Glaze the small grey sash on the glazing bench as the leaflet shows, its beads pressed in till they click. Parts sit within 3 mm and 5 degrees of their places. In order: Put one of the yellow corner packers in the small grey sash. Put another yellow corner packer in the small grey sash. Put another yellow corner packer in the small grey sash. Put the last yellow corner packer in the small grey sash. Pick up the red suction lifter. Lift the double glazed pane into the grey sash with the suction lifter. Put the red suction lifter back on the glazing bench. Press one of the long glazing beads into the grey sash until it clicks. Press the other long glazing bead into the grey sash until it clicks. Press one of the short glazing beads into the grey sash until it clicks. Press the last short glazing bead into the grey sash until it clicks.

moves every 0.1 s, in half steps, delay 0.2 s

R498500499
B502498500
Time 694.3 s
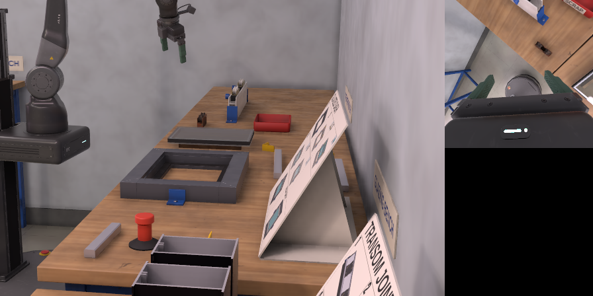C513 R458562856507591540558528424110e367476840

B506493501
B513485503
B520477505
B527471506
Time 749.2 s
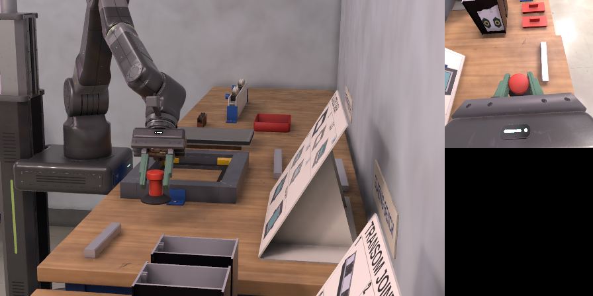C513 R467601583497571430400500505037e428503685

R516486609500490500500
R518486611502488501500
R519486609502488501500
R518488611501488498500
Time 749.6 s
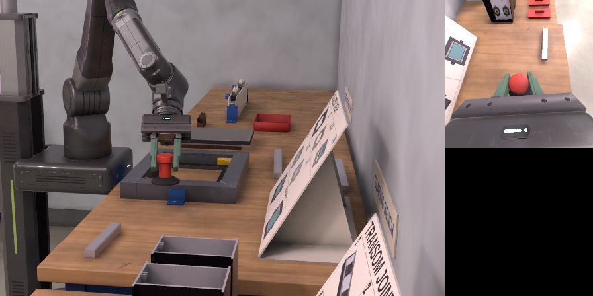C513 R471598606502571429400500497037e427492699

R518490611501486498500
R518490611500484500500
R518490611500484500500
R519492612502484501500
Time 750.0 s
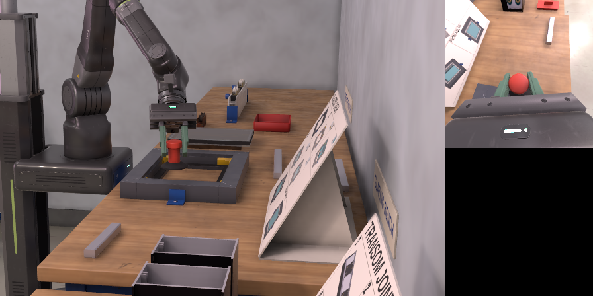C513 R474596630509571430401500487037e425485714

R519492612502482501500
R519494612500480500500
R519494612500480500500
R520496610500478500500
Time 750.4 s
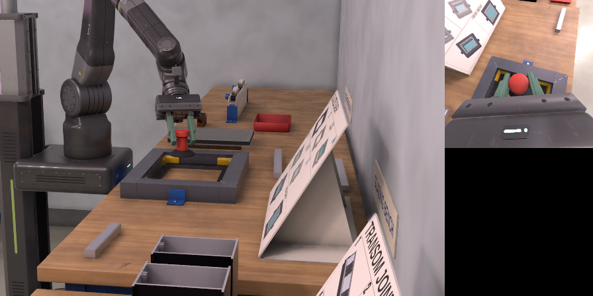C513 R478594653518571432403500475037e422479728

R519496612501476498500
R519498612503476499500
R521498613502474501500
R521500613500472500500
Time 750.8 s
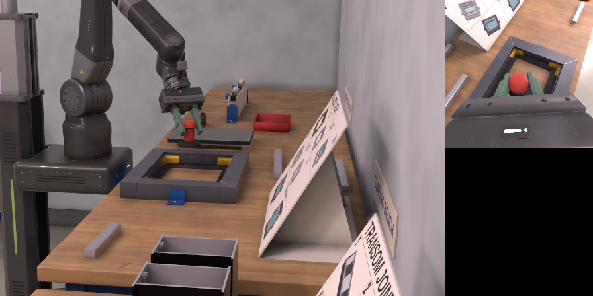C513 R482593677529571436409500459037e416476740

R521500613500470500500
R523502614502468501500
R523504614503468499500
R523504614501466498500
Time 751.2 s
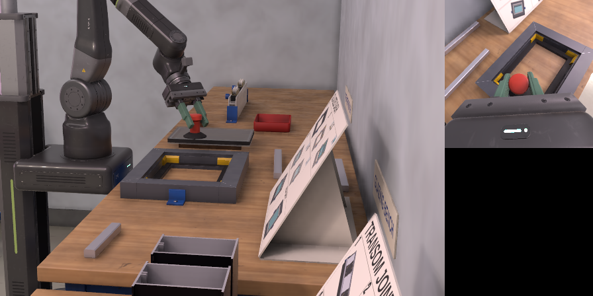C513 R486593701541571443419500441037e410475748

R522504615500466500500
R522506615502464501500
R522506615502464501500
R522508615500464500500
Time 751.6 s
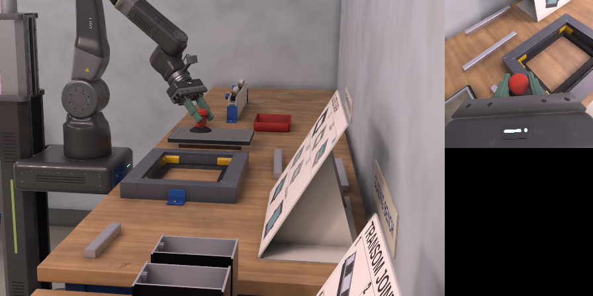C513 R491594728555571457438500421037e406474752

R522510615501464498500
R522510615503464499500
R521510617502464501500
R520510614502466501500
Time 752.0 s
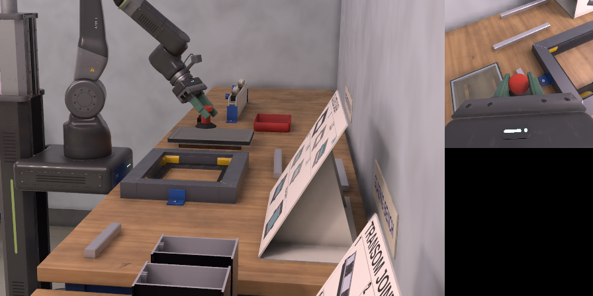C513 R494596750564571470458500409037e408474753

R518510606500468500500
R517510593500474500500
R511508569502482501500
R508504540503488499500
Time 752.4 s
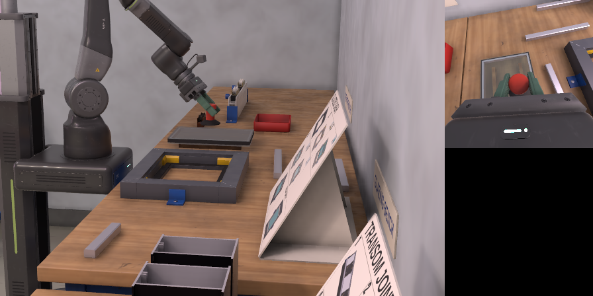C513 R498598773569571486480500402037e413475758

R504500517
R500500504500498500500
hold
hold
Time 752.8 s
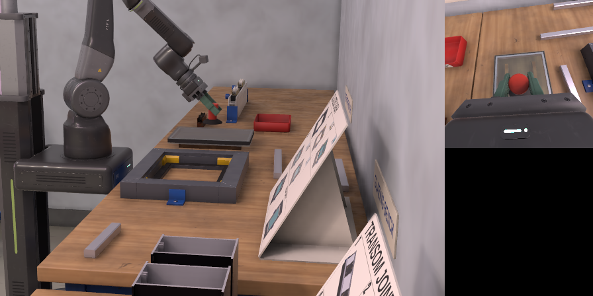C513 R499599781570571492487501401037e417476761

hold
hold
R501500498
R502500497
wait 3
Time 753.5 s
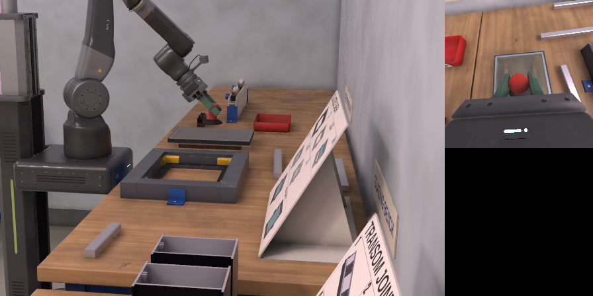C513 R499599780570571491487501401037e417476761

R498512499
R497526498
R497532498
R497532498
R498526499498500499500
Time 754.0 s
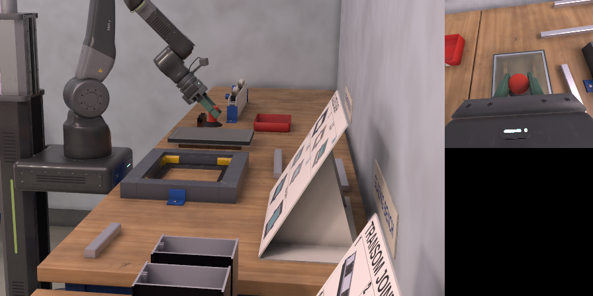C513 R499602780570571492487501401037e420477762

R498520499
R498516499
R498516499
R498518499
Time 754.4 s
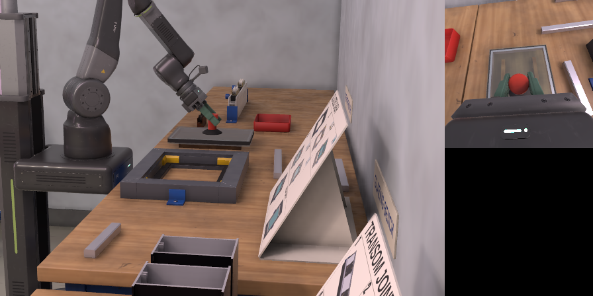C513 R499607780570571491487500401037e426479767

hold
hold
R498498499
R498478499
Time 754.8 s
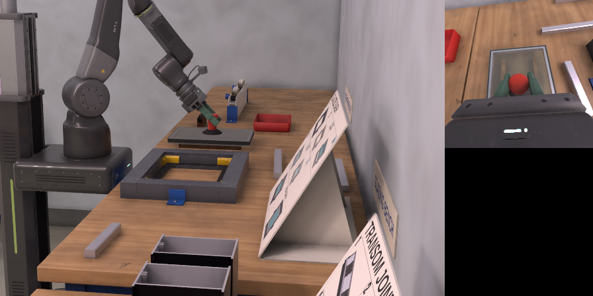C513 R499607780571570491487500401037e426479768

R498452496
R498432489501504498500
R492430464501514498500
R488440436501526498500
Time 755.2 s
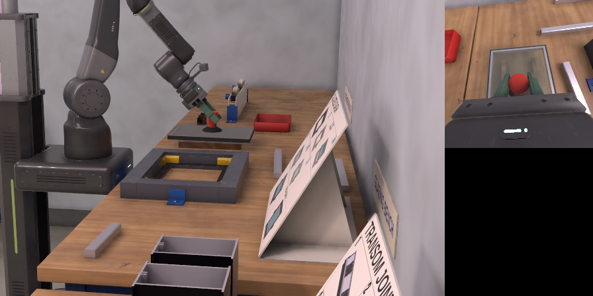C513 R499602780569571490487499401037e417476761

R487456416501534498500
R487472409500536500500
R485480408500538500500
R483482407498538499500
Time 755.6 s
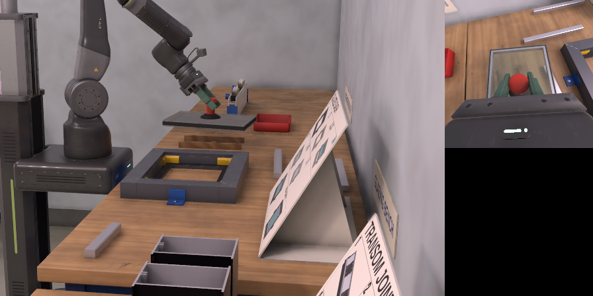C513 R497592768567571479471500404037e407475755

R482484406499538497500
R483488407501538498500
R483490407500538500500
R482490408500538500500
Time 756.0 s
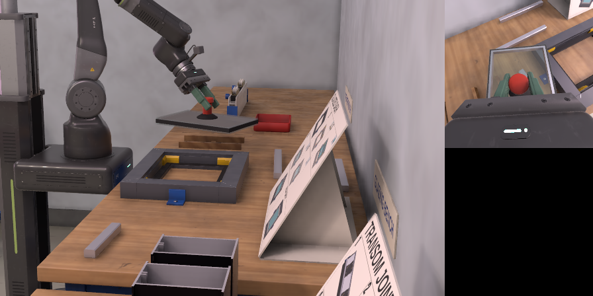C513 R494589748559571461445500416037e403474753

R482492408498538499500
R482494408498538499500
R482498408500538500500
R481500410501538498500
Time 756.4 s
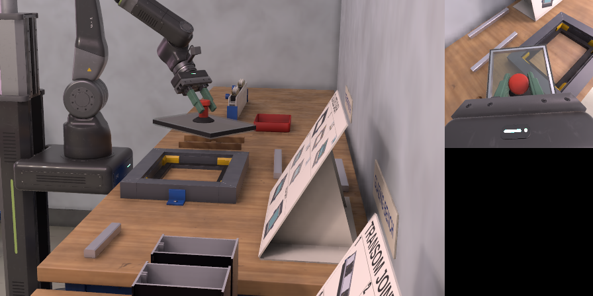C513 R491589728546571447424500435037e404474752

R481502410499538497500
R481504410498538499500
R480506412499538502500
R482508413500538500500
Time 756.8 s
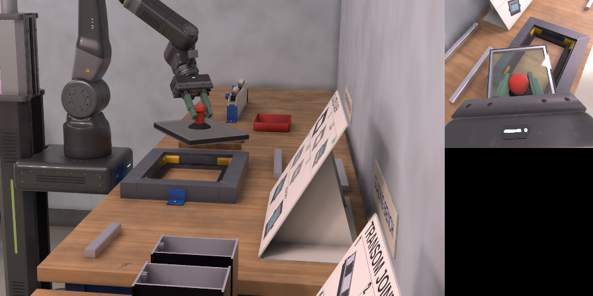C513 R487590709529571436409500458037e410475750

R482510413500538500500
R482512413498538499500
R483514418498536499500
R483514425498534499500
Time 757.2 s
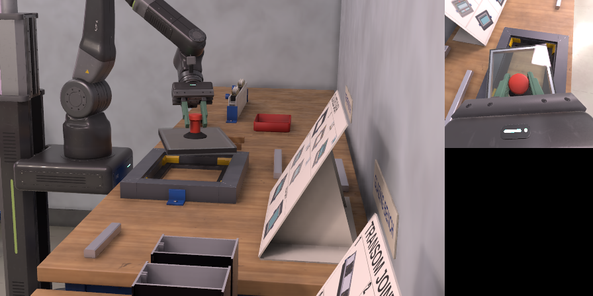C513 R483593687507571430401499489037e423478741

R488508445500526500500
R493504467500514500500
R496498488498506499500
hold
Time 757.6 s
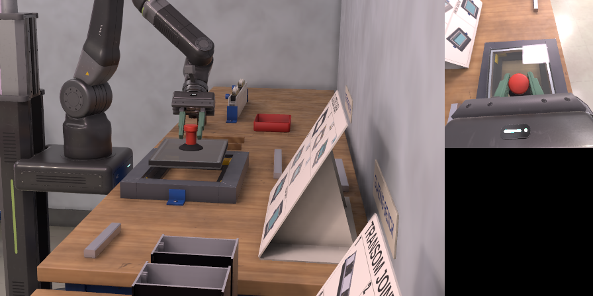C513 R481596673493571430400499510037e430480735

hold
hold
hold
hold
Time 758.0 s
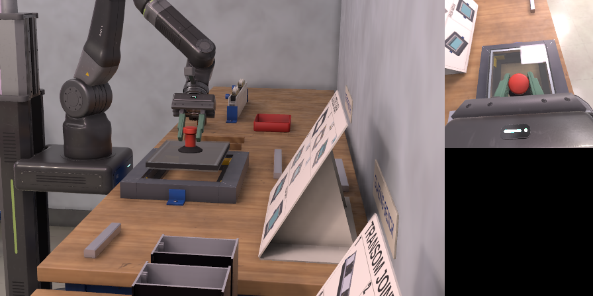C513 R480597671491571430401500513037e431481734

R497492505
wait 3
R500510504
R500526504
R500530504
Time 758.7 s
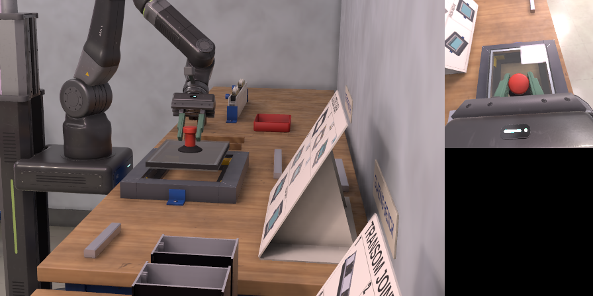C513 R480597672491571430401500513037e431481734

R498524503
R497518505
R497518505
R498516503
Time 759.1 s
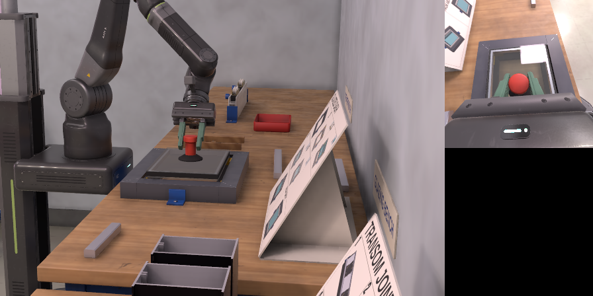C513 R480603672491571430401500513037e436483731

R499514502
R498512503
R498510503
hold
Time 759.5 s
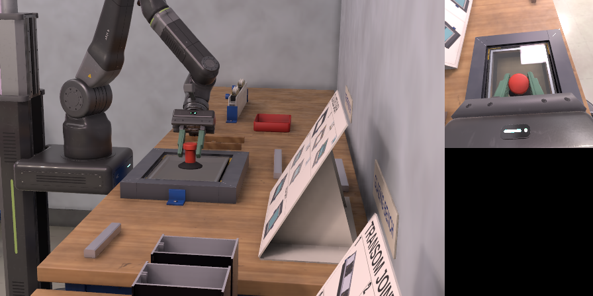C513 R480608672491571430401500513037e440485729

R498502503
hold
hold
R495506504500500493500
R491508504498500485500
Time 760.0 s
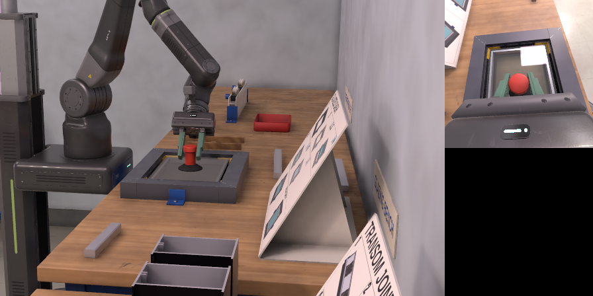C513 R480609672491571430401500513037e442486729

R488508504499500476500
R487508506498500473500
R482504505498500473500
R477500507498500473500
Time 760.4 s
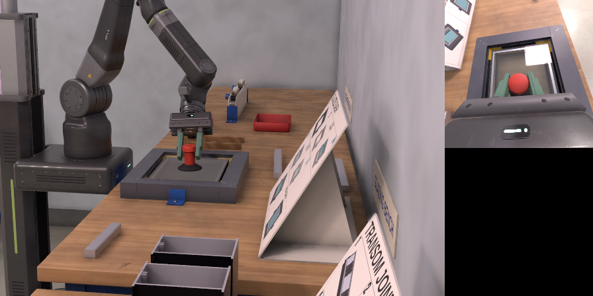C513 R480610672498570429401510512037e440485730

R475496506498500473500
R485494505498500477500
R492488502498502485500
R493482503498500492500
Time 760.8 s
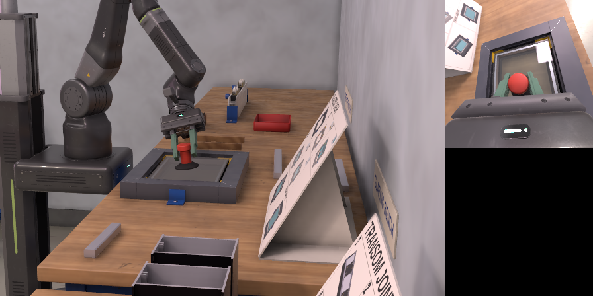C513 R477609672511568427405528512037e436483732

R496478502500500496500
R500484500
R500490500
hold
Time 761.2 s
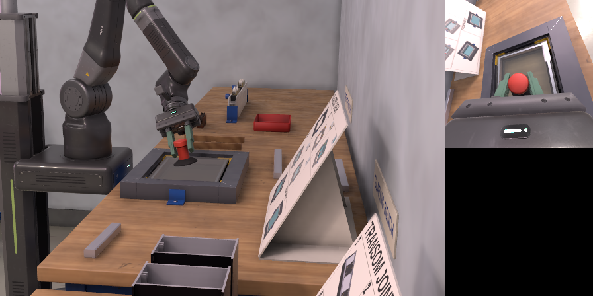C513 R476606673516566427407536512036e431481734

hold
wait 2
R499478494
R497458482499500502500
R492456450500500504500
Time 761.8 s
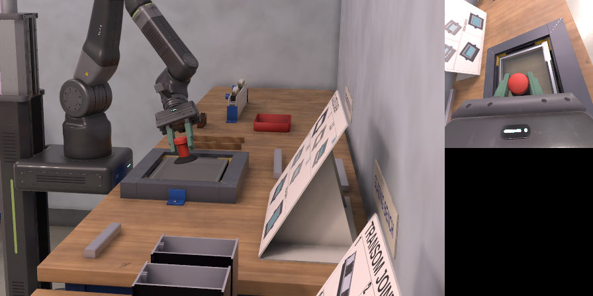C513 R476605673516566427408536512036e430480734

R488468414501500506500
R487480393500500507500
R487486390499500509500
R486490392501500510500
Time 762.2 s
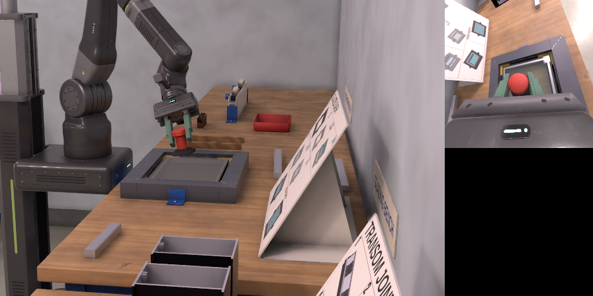C513 R475597662514567427407533512036e423479733

R484492391502500508500
R485496389500500507500
R487500390499500509500
R487502390499500509500
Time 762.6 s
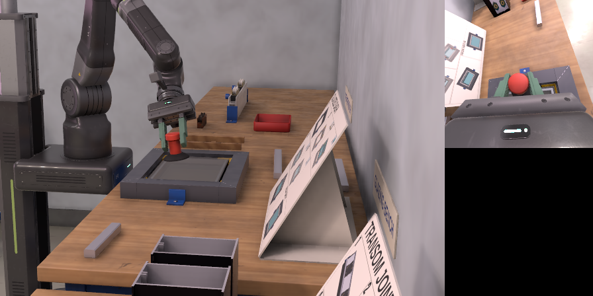C513 R472595638510569428405527513036e423481722

R486504392500500507500
R486508392500498507500
R486512392499498509500
R486516392499500509500
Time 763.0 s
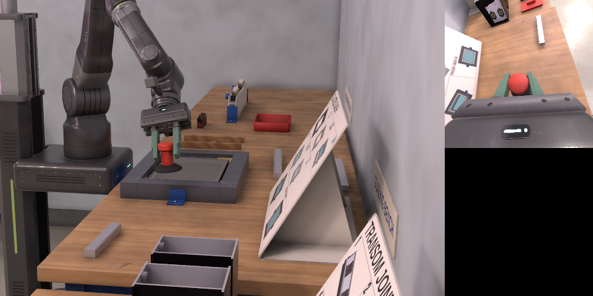C513 R470596614505570428403521513036e425488707

R486518394501500510500
R486520394501500510500
R488524395500500507500
R488528395500500507500
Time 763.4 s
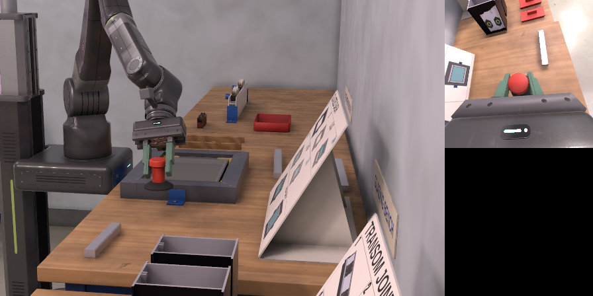C513 R467600590501570429402514513036e426497691

R487530397499500509500
R490536408500500507500
R490540425498500506500
R495544456
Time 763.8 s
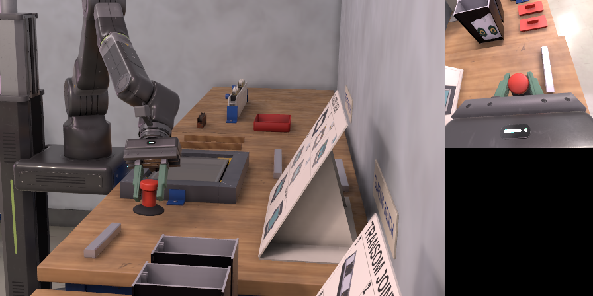C513 R464606567497571430401508513036e427511676

R499544487499500502526
R501532503
R502516504
R501506503
